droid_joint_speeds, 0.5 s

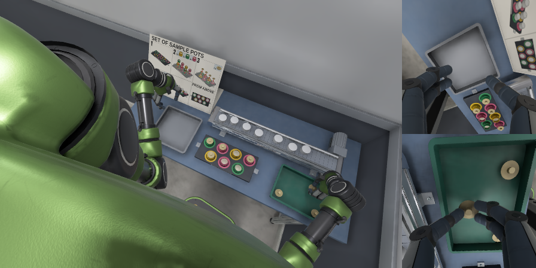R joints 15 -8 102 16 -57 153, 472 -302 72, 0 -1 -100, -99 -12 0, 15, tips 0 -16 144, 12 16 146, -12 15 146. L joints 40 1 115 36 -96 125, 426 430 203, -1 0 -100, 91 -42 0, 53, tips 0 35 145, 12 -34 147, -12 -35 146. Torso joints 824. Base. Camera 84 34 928, 36 23 -91, 55 -84 0

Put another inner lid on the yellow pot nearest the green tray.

[-0.63, -0.05, 0.09, -0.06, -0.02, 0.09, 1.00, 0.000, 0.005, -0.002, 0.000, -0.002, 0.000, 0.000, -0.002, -0.001, 0.00, 0.00, 0.00, 0.00, 0.00, 0.00, 0.58, 0.000, 0.000, 0.000, 0.000, 0.000, 0.000, 0.000, 0.000, 0.000, 0.000, 0.000, 0.000, 0.000]
